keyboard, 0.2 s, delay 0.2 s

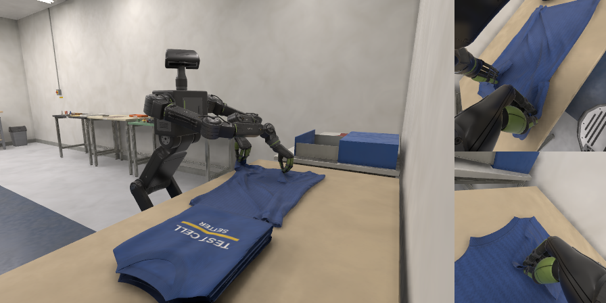R 291 366 1277, -5 100 2, 95 5 -31, 0, tips 15 41 125, 22 52 126, 3 49 125, -12 47 121, -28 49 109. L 64 335 1379, -13 98 16, -59 -21 78, 0, tips 15 -38 125, 21 -52 126, 3 -46 124, -13 -47 122, -28 -49 109. Base. Camera 1202, 0 21 98, 100 0 0

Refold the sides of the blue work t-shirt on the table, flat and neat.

-
